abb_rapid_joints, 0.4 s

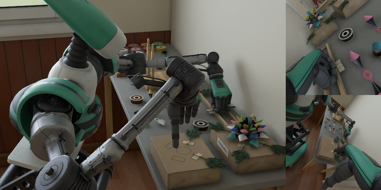R joints 93 71 -44 109 127 -98 -40, 406 -236 270, 0 0 -100, -2 100 0, 96, tips 15 -12 123, 21 106 124, 4 106 125, -13 107 122, -28 104 102. L joints 57 61 -32 72 100 -84 -71, 553 403 10, 0 0 -100, -35 94 0, 0, tips 18 -38 106, 19 -52 107, 7 -43 73, -10 -40 64, -21 -39 58. Torso joints 151. Base. Camera 425 -1121 774, -11 90 -42, 99 12 0
T_ROB_R: MoveAbsJ [92.9,70.9,-43.8,109.5,127.4,-97.8,-40.5], vmax, fine, tool0;
T_ROB_R: g_MoveTo 96.0;
T_ROB_R: Set_thumb [14.9,-12.1,123.1];
T_ROB_R: Set_index [21.1,105.7,124.2];
T_ROB_R: Set_middle [4.0,106.3,125.3];
T_ROB_R: Set_ring [-12.5,106.7,121.6];
T_ROB_R: Set_little [-28.1,104.4,102.2];
T_ROB_L: MoveAbsJ [57.2,60.8,-31.9,71.6,100.1,-84.4,-71.2], vmax, fine, tool0;
T_ROB_L: g_MoveTo 0.0;
T_ROB_L: Set_thumb [17.8,-37.9,106.2];
T_ROB_L: Set_index [19.4,-52.4,107.2];
T_ROB_L: Set_middle [6.7,-43.1,72.9];
T_ROB_L: Set_ring [-10.0,-40.2,64.5];
T_ROB_L: Set_little [-21.1,-38.9,58.1];
Set_torso [151.3];
Set_base [0.0,0.0,0.0];

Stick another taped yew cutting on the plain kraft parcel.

T_ROB_R: Set_thumb [14.9,-12.0,123.1];
T_ROB_L: MoveAbsJ [57.1,60.8,-31.9,71.6,100.1,-84.4,-71.2], vmax, fine, tool0;
T_ROB_L: g_MoveTo 0.1;
T_ROB_L: Set_thumb [18.3,-41.2,104.0];
T_ROB_L: Set_index [19.5,-49.3,106.2];
T_ROB_L: Set_middle [6.7,-43.2,68.7];
T_ROB_L: Set_ring [-9.9,-40.1,60.2];
T_ROB_L: Set_little [-20.1,-38.9,55.1];
